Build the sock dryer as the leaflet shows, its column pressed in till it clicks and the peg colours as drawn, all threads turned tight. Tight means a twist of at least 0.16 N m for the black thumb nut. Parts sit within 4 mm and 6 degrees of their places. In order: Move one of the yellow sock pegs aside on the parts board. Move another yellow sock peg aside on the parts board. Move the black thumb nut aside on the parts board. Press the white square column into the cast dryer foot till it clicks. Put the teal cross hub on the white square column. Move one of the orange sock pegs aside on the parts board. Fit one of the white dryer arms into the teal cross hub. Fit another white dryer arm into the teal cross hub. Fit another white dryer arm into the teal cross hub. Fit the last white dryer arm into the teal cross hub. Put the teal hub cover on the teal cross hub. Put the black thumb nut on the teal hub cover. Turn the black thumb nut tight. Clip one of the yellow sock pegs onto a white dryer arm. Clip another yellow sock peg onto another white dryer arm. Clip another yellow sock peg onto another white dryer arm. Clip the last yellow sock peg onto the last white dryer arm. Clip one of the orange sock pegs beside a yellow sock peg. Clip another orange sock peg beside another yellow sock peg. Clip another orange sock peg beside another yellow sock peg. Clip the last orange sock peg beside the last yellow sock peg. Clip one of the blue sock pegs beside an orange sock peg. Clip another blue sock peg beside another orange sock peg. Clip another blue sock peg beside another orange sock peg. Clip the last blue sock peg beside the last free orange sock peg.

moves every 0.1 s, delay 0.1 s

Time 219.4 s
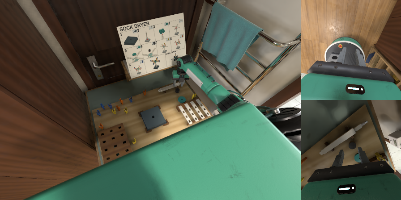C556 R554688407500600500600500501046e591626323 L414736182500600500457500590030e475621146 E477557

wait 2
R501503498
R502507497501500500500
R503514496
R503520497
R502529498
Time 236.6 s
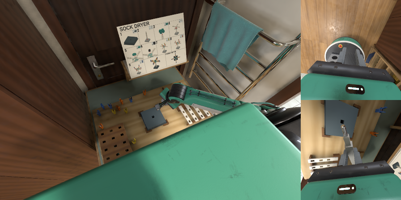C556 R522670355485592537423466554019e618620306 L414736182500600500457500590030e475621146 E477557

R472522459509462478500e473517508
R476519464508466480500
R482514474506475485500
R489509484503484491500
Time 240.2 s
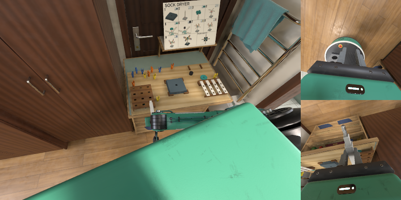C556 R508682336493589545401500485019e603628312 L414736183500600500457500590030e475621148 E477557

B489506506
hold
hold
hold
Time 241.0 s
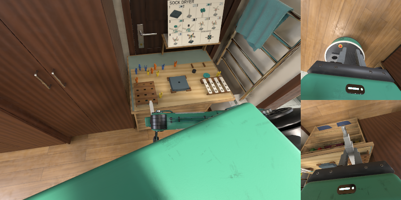C556 R507683335493589545401500485019e603628311 L414736182500600500457500590030e475621146 E477557

E472469
E451447
E443439
E455453
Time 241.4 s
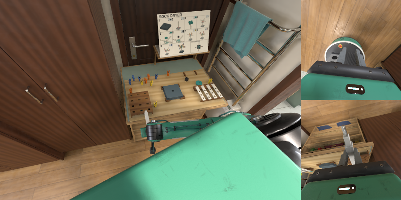C551 R498684333489589544403500476019e595630318 L419738173500600500449500586030e483623143 E471551

hold
hold
hold
hold
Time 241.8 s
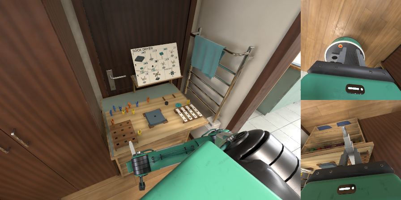C541 R482687330482589541408500461019e581633330 L429741159500600500436500577030e497626139 E463542

hold
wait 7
R499507500498500499500
R498516501496500498500
R496527503493499497500
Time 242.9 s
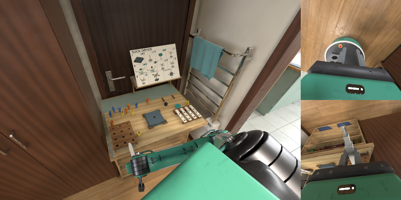C541 R482690330483590540408500461019e580633330 L429741158500600500436500577030e498626139 E462542

R495534503491499496500
R494529506492500497500
R494518510495500498500
R493511516501500500500
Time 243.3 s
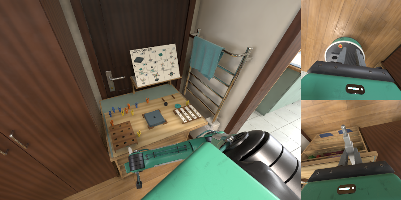C541 R480702332488595529408500460019e576635330 L429741158500600500436500577030e498626139 E462542

R491509520506500503500
R490509521508500504500
R490508523508500503500
R489505526506500502500
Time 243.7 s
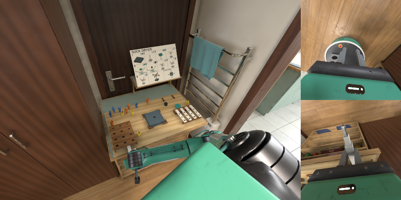C541 R476707340485593535408500460019e573636331 L429741158500600500436500577030e498626139 E462542

R488502529
R487500531
R487500531
R488500529501500501500
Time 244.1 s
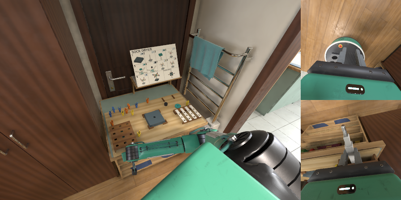C541 R470708354484590539408501460019e569635333 L429741158500600500436500577030e498626139 E462542

R489500526
R492500520501500501500
R494500514501500500515
R497500506
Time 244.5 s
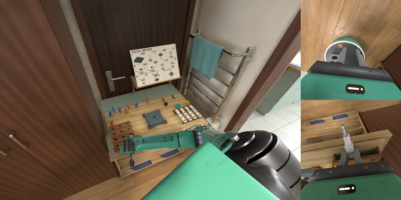C541 R466709364483590541408500460019e564634336 L429741158500600500436500577030e498626139 E462542

hold
hold
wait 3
R504499491
R508499481501500501500
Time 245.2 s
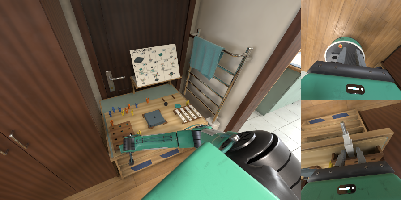C541 R466709365483590541408501460034e563633336 L429741158500600500436500577030e498626139 E462542

R513500470
R515500465
R514500469
R510499478
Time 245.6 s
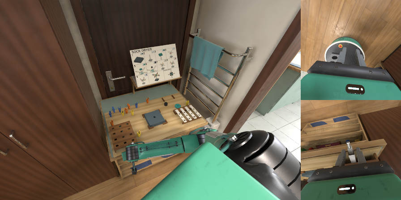C541 R470709354482589542408500460034e568635333 L429741158500600500436500577030e498626139 E462542

R505500488
R502500495
hold
R500499499500500500466
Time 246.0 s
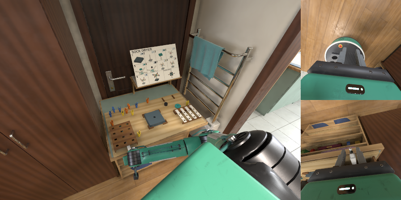C541 R473709348482589542408500460034e571636331 L429741158500600500436500577030e498626139 E462542

hold
hold
hold
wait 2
R498499505e498502498
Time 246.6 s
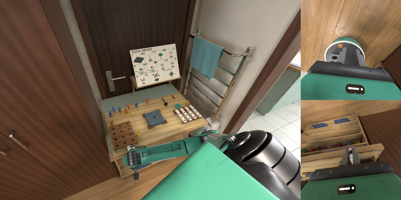C541 R473709348482589542408500460011e571636331 L429741158500600500436500577030e498626139 E462542

R495499512
R492499519
R490499524
R489499526
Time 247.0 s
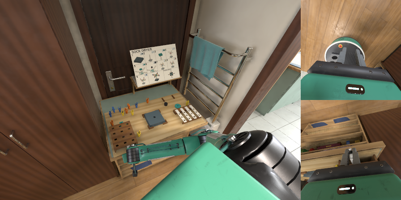C541 R471709352482589541408500460011e569636332 L429741158500600500436500577030e498626139 E462542

R489499526
R491499521
R494499515
R497499507
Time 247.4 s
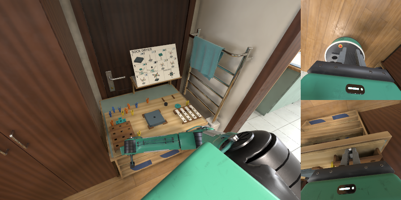C541 R467709362482589541408500460011e564634335 L429741158500600500436500577030e498626139 E462542

R500499501
R504499491
R508499482
R511499473
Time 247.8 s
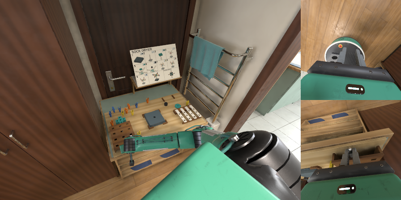C541 R466709363482589541408500460011e564634335 L429741158500600500436500577030e498626139 E462542

R514499467
R516500464
R516500464
R513499470
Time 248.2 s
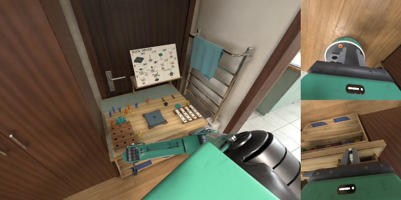C541 R472709351482589542408500460011e570636332 L429741158500600500436500577030e498626139 E462542

R509499478500500500523
R504500488
hold
hold
